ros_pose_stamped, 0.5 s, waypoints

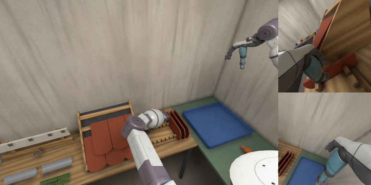R 721 -381 764, 0 0 -100, 100 0 0, 119, tips 21 -14 152, 30 130 154, 6 130 155. L 741 218 102, -3 18 -98, 16 -97 -18, 31, tips 22 -32 153, 30 -83 154, 6 -84 155. Base. Camera -31 324 1182, 79 -7 -61, -13 -99 -5
right_pose: {position: {x: 0.7214, y: -0.3814, z: 0.7641}, orientation: {x: 0.707, y: 0.708, z: 0.000, w: 0.001}}
right_gripper: {position: 0.1190}
right_thumb: {thumb_x: 0.0213, thumb_y: -0.0136, thumb_z: 0.1519}
right_index: {index_x: 0.0300, index_y: 0.1296, index_z: 0.1536}
right_middle: {middle_x: 0.0057, middle_y: 0.1303, middle_z: 0.1545}
left_pose: {position: {x: 0.7411, y: 0.2180, z: 0.1019}, orientation: {x: -0.992, y: -0.084, z: 0.009, w: 0.092}}
left_gripper: {position: 0.0312}
left_thumb: {thumb_x: 0.0218, thumb_y: -0.0321, thumb_z: 0.1531}
left_index: {index_x: 0.0303, index_y: -0.0834, index_z: 0.1543}
left_middle: {middle_x: 0.0057, middle_y: -0.0840, middle_z: 0.1547}
base: {forward: 0.0000, left: 0.0000, turn_left: 0.000}

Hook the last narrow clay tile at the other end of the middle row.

right_pose: {position: {x: 0.7215, y: -0.3814, z: 0.7635}, orientation: {x: 0.706, y: 0.708, z: 0.000, w: 0.000}}
left_pose: {position: {x: 0.7405, y: 0.2188, z: 0.0796}, orientation: {x: -0.992, y: -0.083, z: 0.007, w: 0.091}}
left_gripper: {position: 0.0315}
left_thumb: {thumb_x: 0.0211, thumb_y: -0.0315, thumb_z: 0.1536}
left_index: {index_x: 0.0305, index_y: -0.0836, index_z: 0.1545}
